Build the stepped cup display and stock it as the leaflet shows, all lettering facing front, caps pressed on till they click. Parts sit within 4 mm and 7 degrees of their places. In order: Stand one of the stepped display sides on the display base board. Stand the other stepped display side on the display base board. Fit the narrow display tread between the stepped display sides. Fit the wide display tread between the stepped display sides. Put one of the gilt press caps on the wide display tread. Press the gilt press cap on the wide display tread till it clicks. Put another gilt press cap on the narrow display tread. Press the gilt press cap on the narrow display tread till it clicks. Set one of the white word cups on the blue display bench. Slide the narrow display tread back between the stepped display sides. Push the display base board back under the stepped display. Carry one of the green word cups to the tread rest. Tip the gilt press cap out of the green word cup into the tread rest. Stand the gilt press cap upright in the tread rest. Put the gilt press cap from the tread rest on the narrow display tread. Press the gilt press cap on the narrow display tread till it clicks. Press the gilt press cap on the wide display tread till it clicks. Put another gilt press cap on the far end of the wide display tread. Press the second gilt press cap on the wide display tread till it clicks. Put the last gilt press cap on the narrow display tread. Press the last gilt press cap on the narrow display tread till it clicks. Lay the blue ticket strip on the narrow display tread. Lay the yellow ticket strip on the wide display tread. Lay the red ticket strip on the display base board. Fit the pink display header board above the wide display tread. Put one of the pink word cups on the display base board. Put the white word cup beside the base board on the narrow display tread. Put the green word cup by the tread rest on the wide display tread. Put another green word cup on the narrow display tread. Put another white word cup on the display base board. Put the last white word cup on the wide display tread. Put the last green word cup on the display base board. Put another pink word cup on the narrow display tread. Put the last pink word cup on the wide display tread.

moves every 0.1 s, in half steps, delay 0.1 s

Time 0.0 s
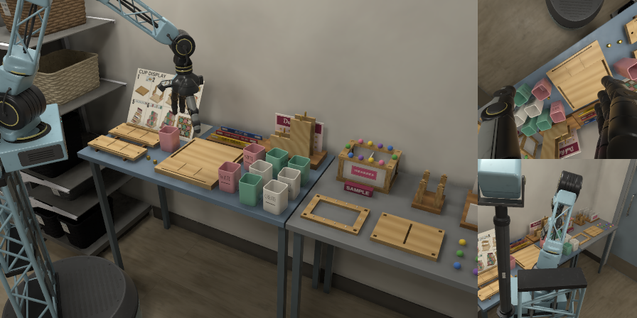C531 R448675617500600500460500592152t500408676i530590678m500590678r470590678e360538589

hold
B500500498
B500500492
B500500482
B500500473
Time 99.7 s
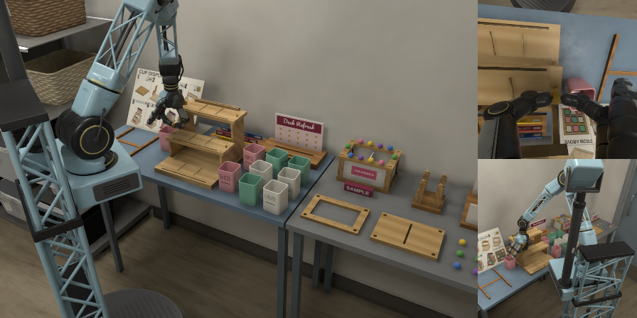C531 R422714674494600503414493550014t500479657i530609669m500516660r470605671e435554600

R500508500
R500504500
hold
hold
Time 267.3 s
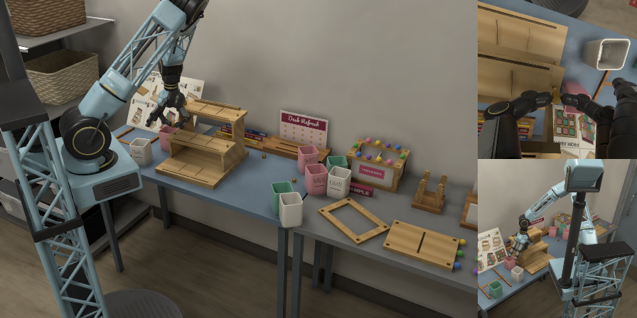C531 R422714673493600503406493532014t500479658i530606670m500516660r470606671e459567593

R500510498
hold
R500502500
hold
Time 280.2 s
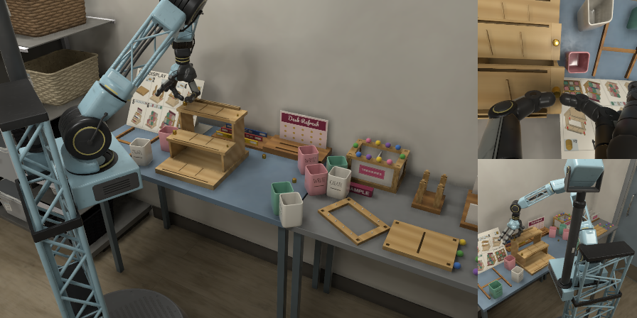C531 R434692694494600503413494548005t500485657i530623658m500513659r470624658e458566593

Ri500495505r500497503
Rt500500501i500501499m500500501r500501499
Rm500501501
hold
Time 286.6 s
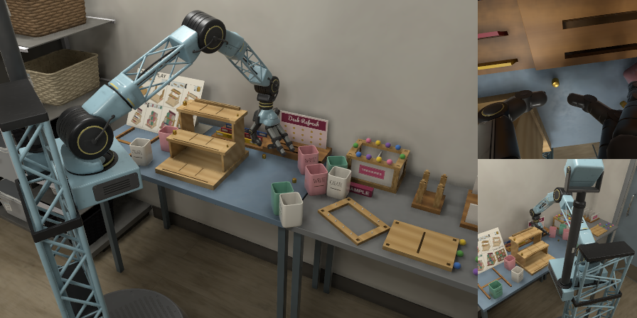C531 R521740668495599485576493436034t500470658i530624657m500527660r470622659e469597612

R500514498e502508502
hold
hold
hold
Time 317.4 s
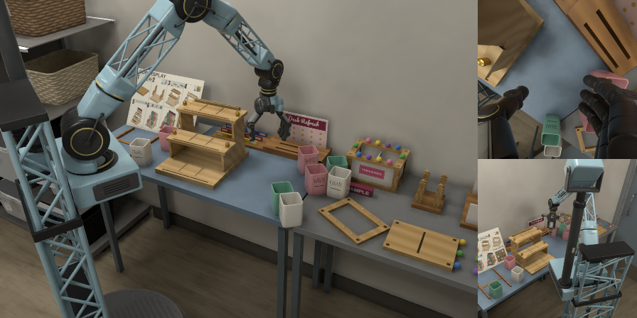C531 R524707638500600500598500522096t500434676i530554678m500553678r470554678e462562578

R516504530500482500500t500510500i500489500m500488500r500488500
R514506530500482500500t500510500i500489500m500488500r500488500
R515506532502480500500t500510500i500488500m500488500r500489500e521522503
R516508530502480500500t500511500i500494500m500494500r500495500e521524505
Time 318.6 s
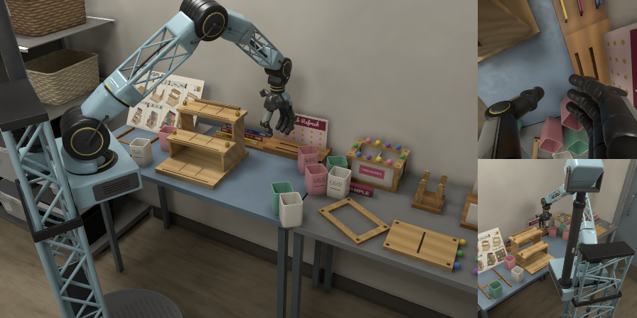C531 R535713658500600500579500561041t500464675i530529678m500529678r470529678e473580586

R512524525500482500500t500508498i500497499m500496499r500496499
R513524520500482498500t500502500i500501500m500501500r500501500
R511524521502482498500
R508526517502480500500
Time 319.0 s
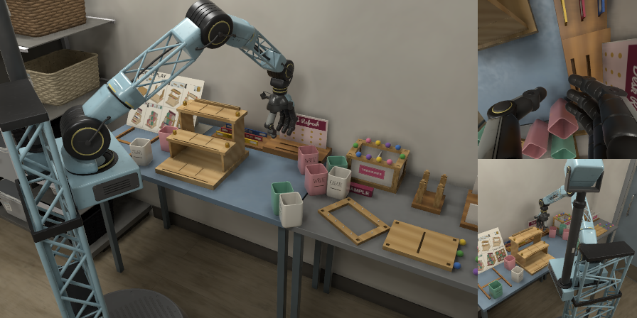C531 R537718663500600500570501571037t500468675i530529678m500529677r470529678e476586589

R508530513500480500500
R508532511500482500500
R504530512500482500500
R503526508500484500500
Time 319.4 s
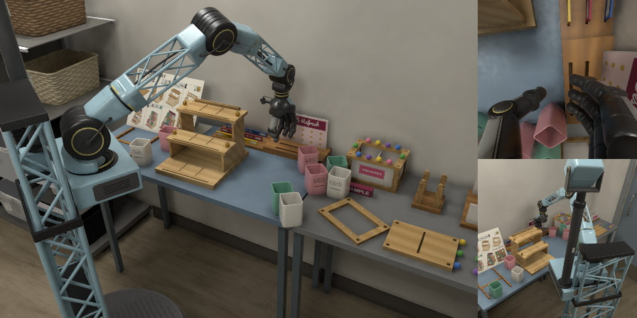C531 R539723666499600500561501579040t500467676i530530678m500531678r470530678e479591591

R503522504502488498500
R500520502502490498500
R500522500500490500500
R500528500
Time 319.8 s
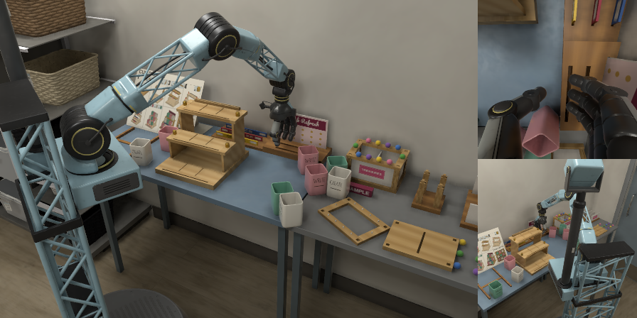C531 R539729667500600500552500585040t500467676i530530678m500531678r470530678e481596592

R502532500
R500524500
R500512500
R500504500
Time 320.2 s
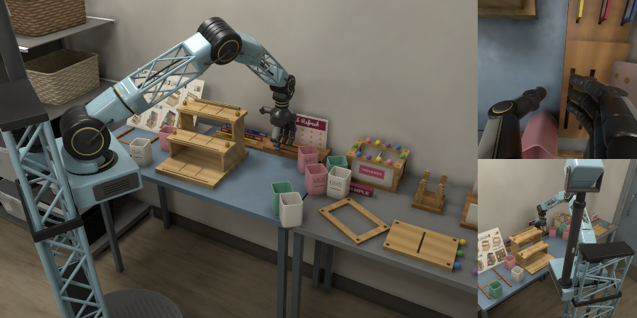C531 R539734667499600500550501586040t500467676i530530678m500531678r470530678e482599593

hold
hold
R498512500
R498526500
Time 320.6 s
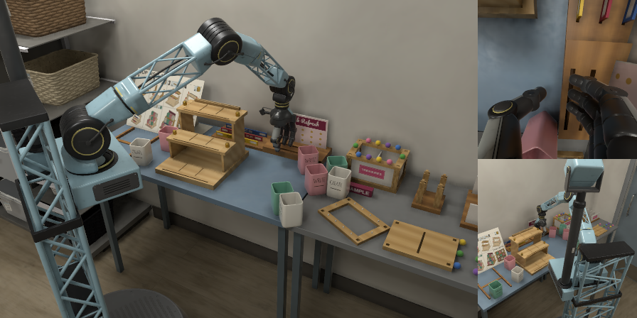C531 R539735667500600500551500586040t500467676i530530678m500531678r470530678e482599593

R498530502e508520501
R500524502502500498500
R500516500
R500512498
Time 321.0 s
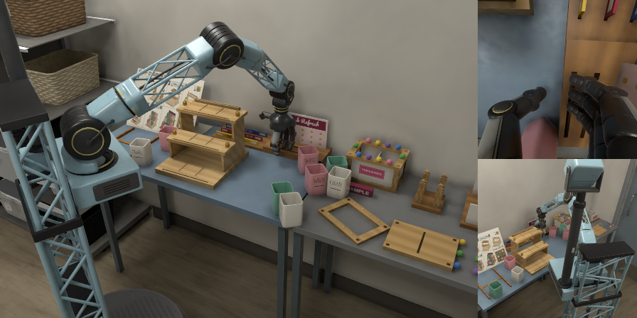C531 R539741667500600500551499586040t500467676i530530678m500531678r470530678e483603593

R500508500
hold
hold
R495504495
R492504489i500501500
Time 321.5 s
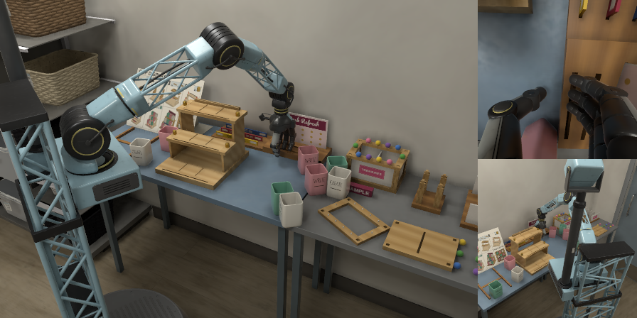C531 R539741667501600501551499586040t500467676i530530678m500531678r470530678e484603593

R490504485m500499500
R487506482i500499500m500498500
R485508480r500498500
R485508480i500497500m500496500r500497500
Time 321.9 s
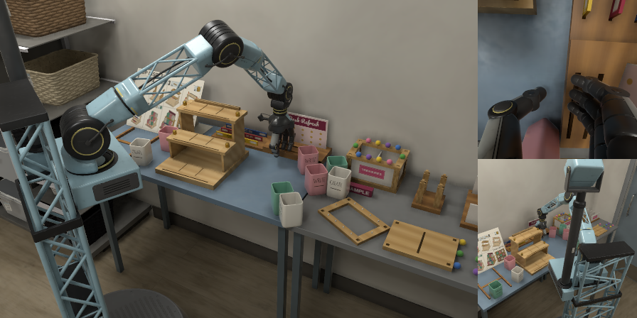C531 R538741665501600502551498586042t500467676i530533678m500533678r470533678e483600592

R485508480i500496500r500497500
R487508480496500503500m500496500r500497500
R487508482i500495500m500496500r500497500
R490508483m500496500
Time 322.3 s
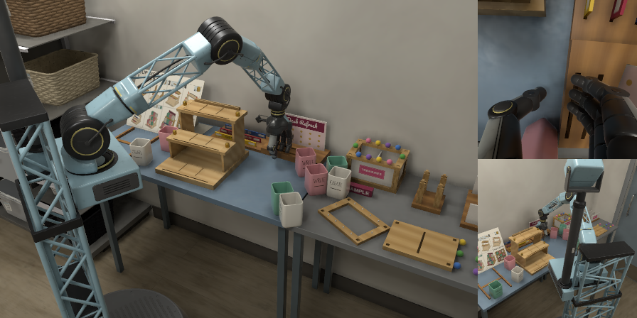C531 R535741662501600502551498586042t500467676i530533678m500532678r470531678e483598590

hold
Ri500495499m500496499
Rr500498499
hold
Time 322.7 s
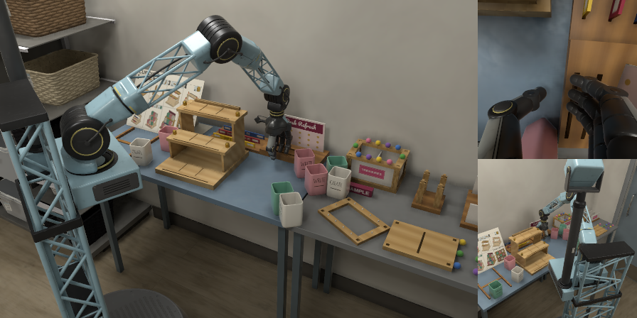C531 R534741661501600502551498586040t500467676i530531678m500531678r470530678e482596589

hold
R492508489496498503500
R487508482496496503500
R485508480498494500500r500499500
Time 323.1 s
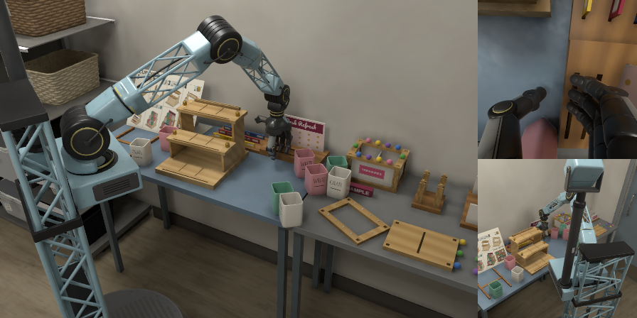C531 R534741660501600501551498586040t500467676i530531678m500530678r470530678e482596589

R488508484
R492508489r500501500
R495508493496498503500i500496500m500498500
hold
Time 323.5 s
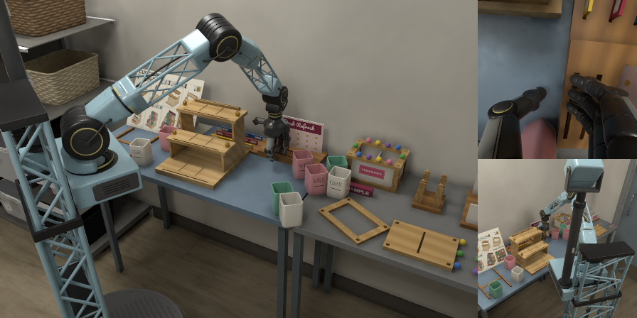C531 R532741658501600502548498587039t500467676i530531678m500530678r470529678e482594587

R497508494
Ri500495499
hold
R497504494t500501500i500497499m500498499r500499500
R497486494t500505500i500499500m500499500r500496500
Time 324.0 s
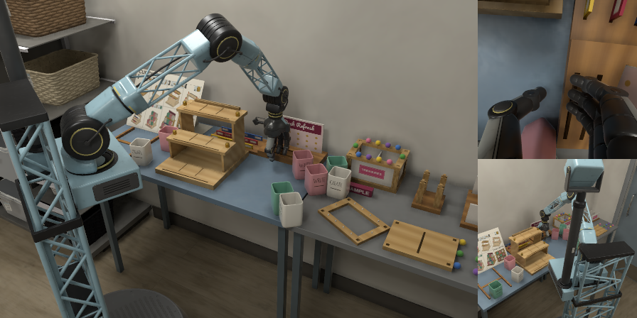C531 R532741658501600502548498588040t500467676i530531678m500530678r470530678e482595587

R497462496i500499500m500499500
R498446498m500499500r500501500
R498444500t500504500m500501500
R500432502500500500500t500502500i500498500m500499500r500499500
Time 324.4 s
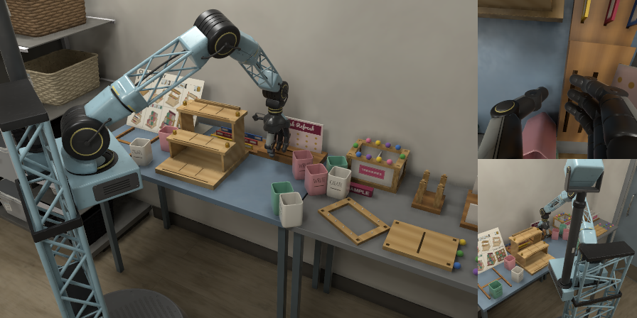C531 R532733657500600501548499588035t500471676i530531678m500530678r470528678e480589586

R497412506502502500500t500509497i500494499m500495499r500493499e479450477
R492398513t500502500i500497500m500497500r500497500e473446478
R487396520502502500500i500495500m500495500r500496500e468446484
R480402533502500500500i500496501m500496501e463450495
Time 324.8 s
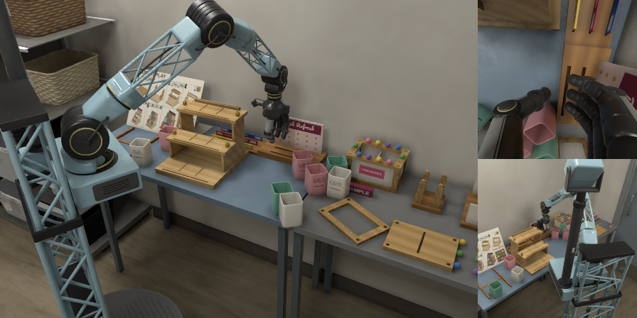C531 R531717658501600502549498587027t500477674i530527678m500527678r470525677e476580582

R470406545502500500500t500501500i500499500m500499500r500499500e464458503
R460422560502502500500t500511497i500495499m500495499r500495499e466468515
R453440571502502498500t500501500i500498499m500499499r500501500
R447462582502502498500t500505499i500495499m500495499r500497500
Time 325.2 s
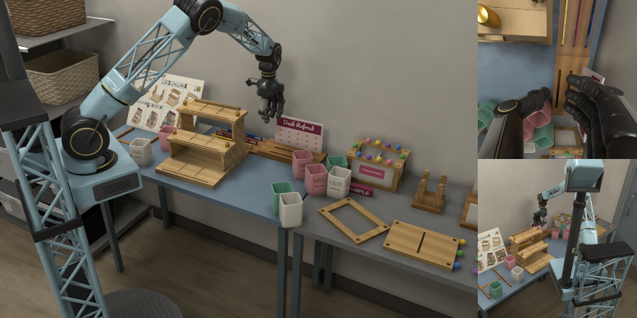C531 R525698667502600504549496587023t500477675i530524678m500524678r470523678e468571583

R442480589t500495502i500500501m500500501r500501501
R440500589502500500500
R440514589504500499500
R441524587504502499500i500501500
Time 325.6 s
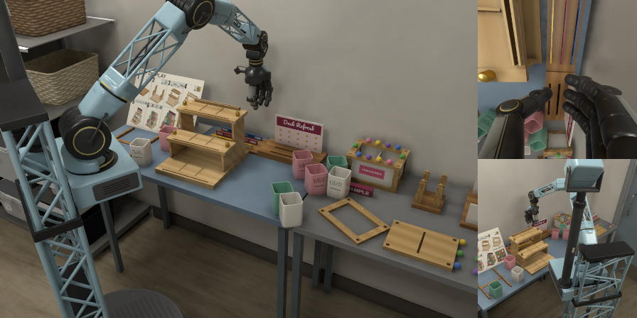C531 R513693685503600505550494586020t500478675i530522678m500522678r470522678e462570593

R443530587504502497500e488530556
R445542582
R448554576504500497500
R453566569
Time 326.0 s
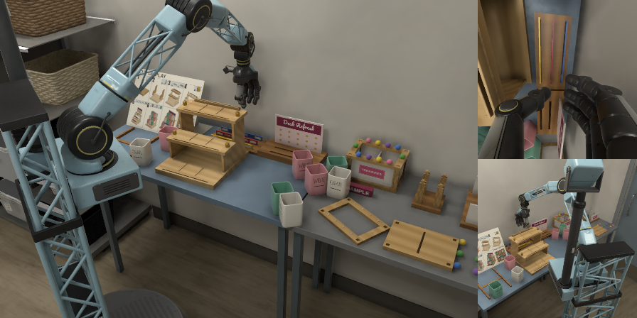C531 R500701705504600507551492586023t500476676i530523678m500522678r470522678e458579608

R460580558504502497500
R470592545506502497500
R478596529
R488584516
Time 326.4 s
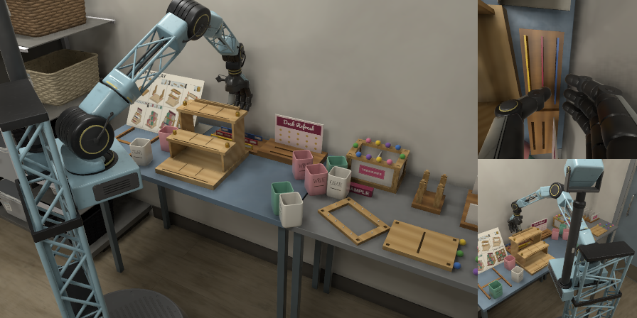C531 R493716716505599508552490585023t500476676i530523678m500522678r470522678e457587618

R495568507504500499500
R500550500
R500538498
R500524500
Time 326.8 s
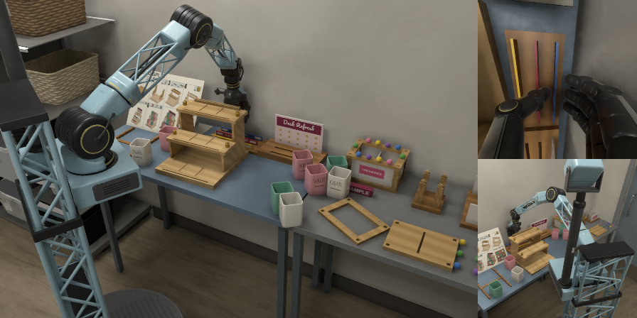C531 R491732718506599510552488585023t500476676i530523678m500522678r470522678e458596623

R500514500
hold
hold
hold
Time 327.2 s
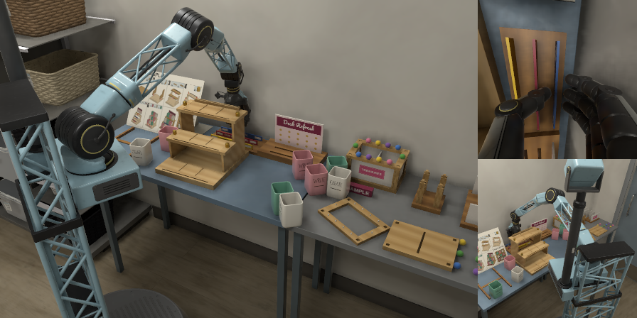C531 R491734719506599511552488585023t500476676i530523678m500522678r470522678e458597624

hold
R500520500500502498500t500504500i500496500m500496500r500496500
R498540502t500505500i500495500m500494500r500495500
R498548502t500505500i500495500r500495500e508532513
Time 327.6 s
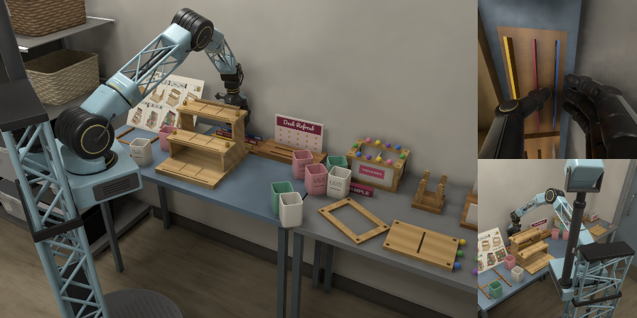C531 R491737718507599510552488584020t500477676i530521678m500521678r470521678e458597624

R500538502t500505500i500495500m500494500r500495500
R502524498500500500500t500505500i500495500m500494500r500495500
R500514500t500505500i500495500m500494500r500495500
Rt500505500i500494500m500494500r500495500
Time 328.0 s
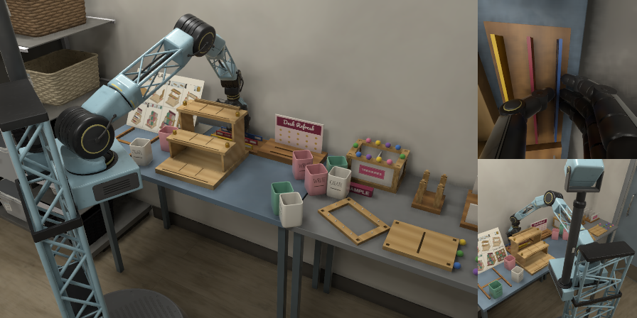C531 R491743719507599510552488584007t500483676i530515678m500513679r470515678e459603626

Ri500494500m500494500r500495500
Rt500499501i500494500m500499500r500495500
Rt500503499i500498499m500496498r500498499
Rt500513494i500494497m500492496r500494497
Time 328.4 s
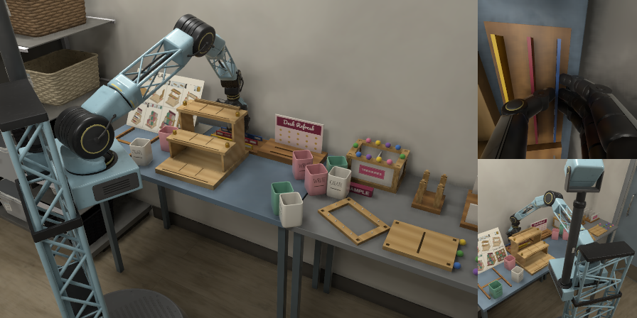C531 R491743719507599510552488584002t500485676i530510679m500510679r470511679e459603627

Rt500522489i500490495m500487494r500490495
R500506500t500525487i500488494m500486493r500488494
R500490502m500486494
R500468502t500522489
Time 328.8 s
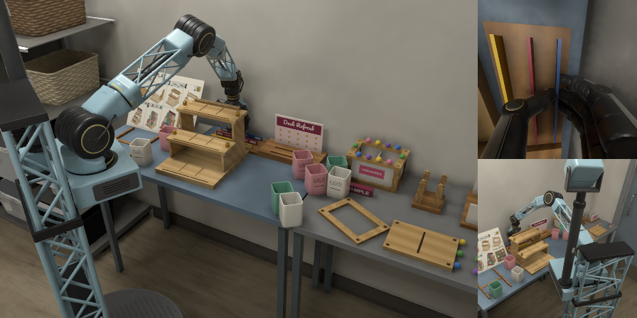C531 R491743719507599510552488584000t500487675i530509678m500509678r470510678e459603627

R500438502
R502416500
R502402500
R500400500
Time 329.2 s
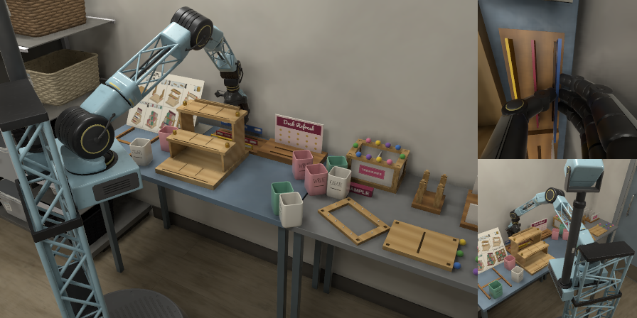C531 R491730719507599510552487584000t500487675i530509678m500509678r470510678e458596624

R500416500
R498434498
R497432494e493464477
R492414487498498500500e489452467
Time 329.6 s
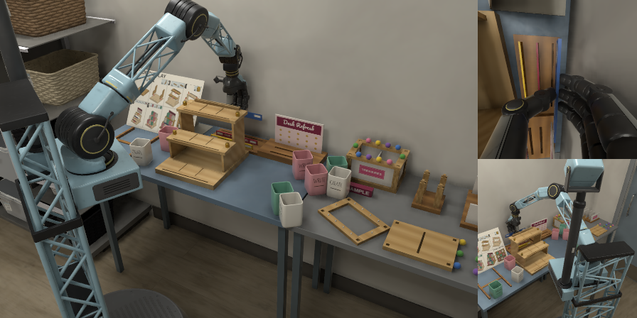C531 R491714719507599511552487584000t500487675i530509678m500509678r470510677e455586619

R482402470e480434458
R468404456e471424450
R458416441e465418440
R450428428498498500500e463418437
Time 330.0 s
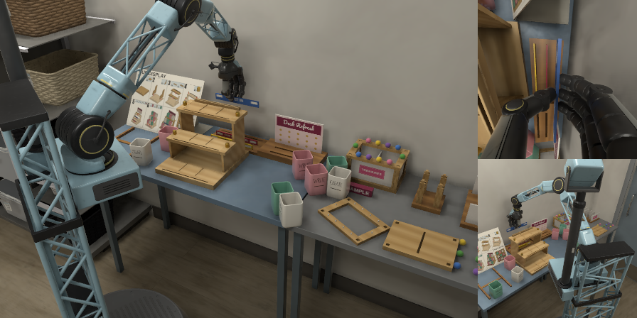C531 R486694712507599510551488585000t500487675i530509678m500509678r470510677e451573610

R443442421e459420435
R440454414e454426434
R437466410e452434434
R437474408496498501500e451438436
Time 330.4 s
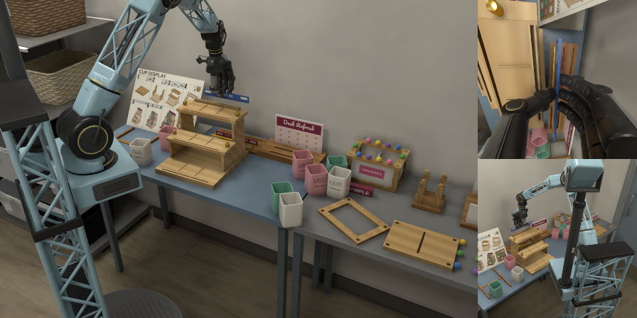C531 R473682693508599510550487585000t500487675i530509678m500509678r470510677e439552593

R434484406
R432492406
R432502406
R435512408498498500500
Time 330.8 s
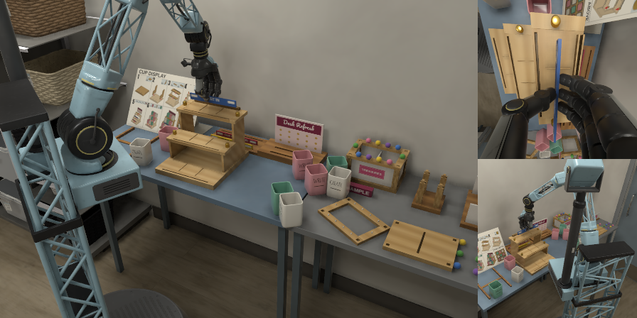C531 R460680676508599509549488586000t500487675i530509678m500509678r470510677e430543583

R437532412
R443552421
R455576438496500503500
R467590454496498503500
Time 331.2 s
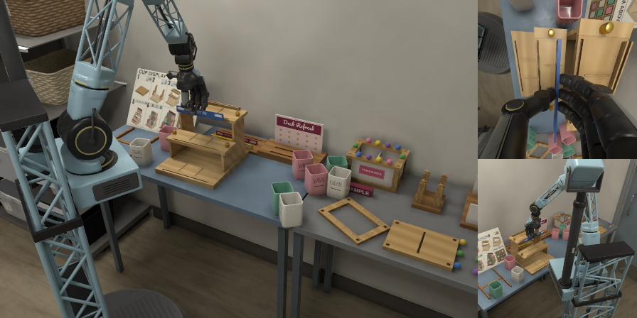C531 R448688658509599509549488587000t500487675i530509678m500509678r470510677e421536575

R480588474
R490570487
R497552494e521522535
R500538498e516518528
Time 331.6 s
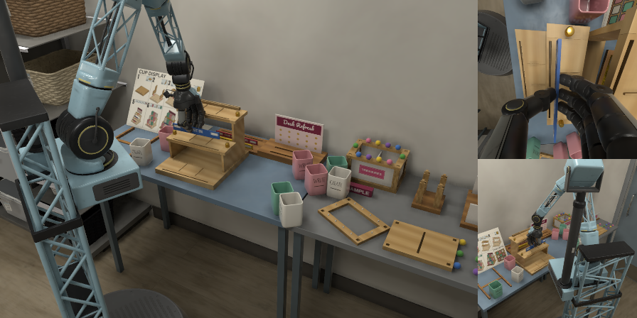C531 R445705653507599508548490587000t500487675i530509678m500509678r470510677e425541584

R500524500e509512519
R500514500e504508512
R500508500500500498500e501504508
R500506500e501502506
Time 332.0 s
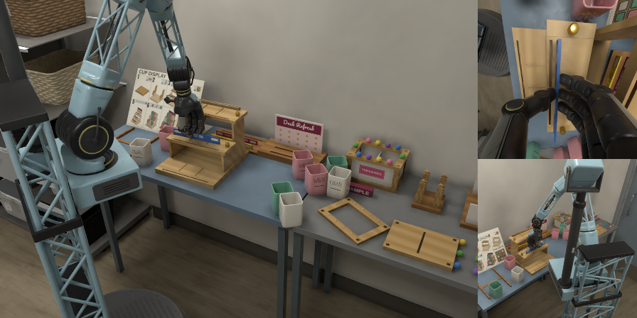C531 R445710653508599507548490587000t500487675i530509678m500509678r470510678e427544588

Re500500502
hold
hold
R494502489
R491504481500500498500
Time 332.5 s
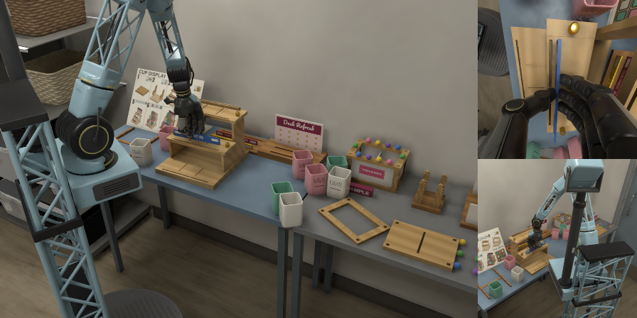C531 R445711653508599507548490587000t500487675i530509678m500509678r470510678e427544588

R494506483
R497508494
R500508500
R500506500
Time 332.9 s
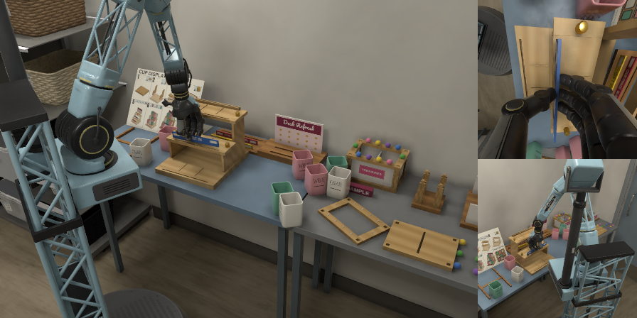C531 R443712650509599507548489587000t500487675i530509678m500509678r470510678e426544590

R500506498
R500508500
R500508500
R500508500
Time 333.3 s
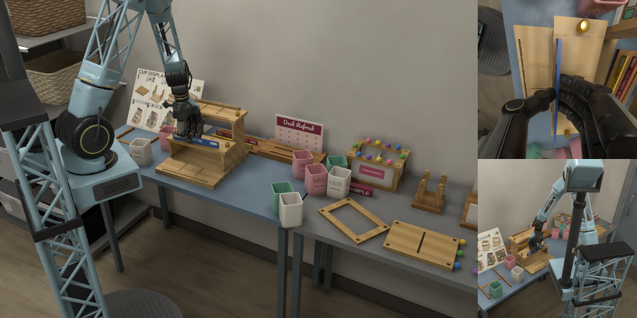C531 R443714650509599507548489587000t500487675i530509678m500509678r470510678e426544591

hold
hold
hold
hold
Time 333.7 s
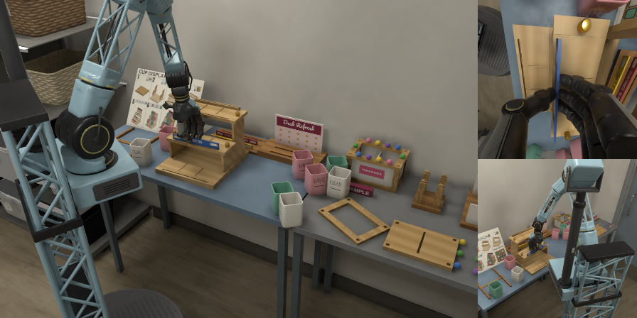C531 R443715650509599507548489587000t500487675i530509678m500509678r470510678e426545592

R496500501
R492500503
R494504503
R498508500500500502500
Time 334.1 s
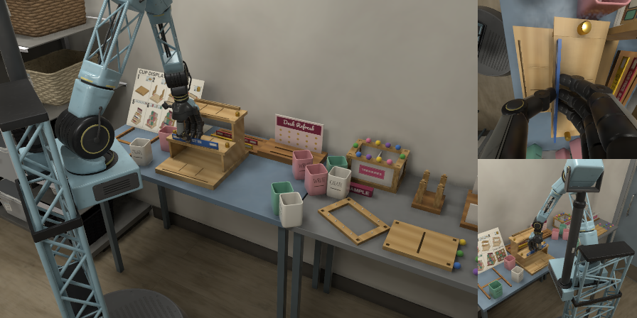C531 R442715651509599507548489587000t500487675i530509678m500509678r470510678e426545592

R504512497503500504500
R506510497503500506500
R504506497
hold
